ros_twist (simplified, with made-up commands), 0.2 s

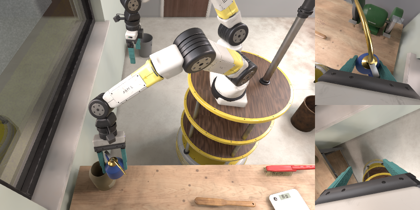R 577 76 350, 0 0 -100, 0 -100 0, 110. L 544 626 221, -16 47 -87, 95 33 0, 70. Camera 336 904 986, 9 -62 -78, -99 -16 1

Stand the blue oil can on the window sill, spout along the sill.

right_twist: {linear: {x: 0.000, y: 0.000, z: 0.000}, angular: {x: 0.00, y: 0.00, z: 0.00}}
right_gripper: {position: 0.110}
left_twist: {linear: {x: 0.184, y: -0.129, z: 0.071}, angular: {x: -0.01, y: 0.00, z: -0.47}}
left_gripper: {position: 0.060}
